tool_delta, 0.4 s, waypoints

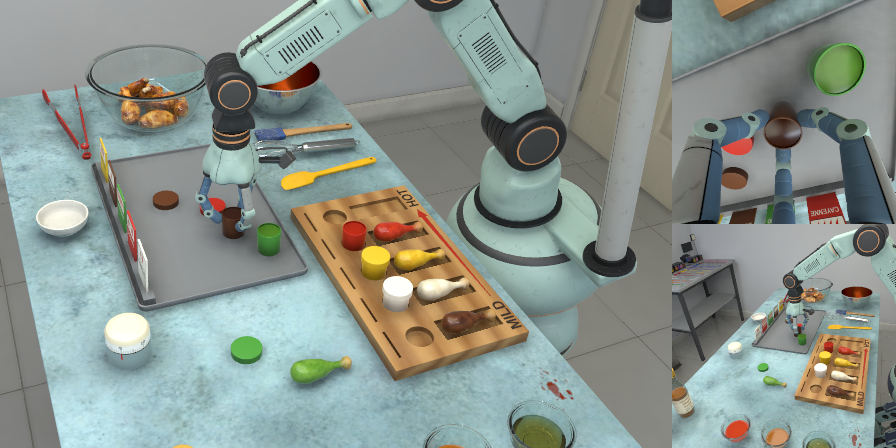R -119 830 1091, 1 100 0, -44 0 -90, 34, tips 0 -26 146, 21 12 146, -22 12 146. Base. Camera 871, 4 61 79, 100 -7 0

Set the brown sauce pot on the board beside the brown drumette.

R504501476500500500485t500510496i486493494m514493494 B500500500
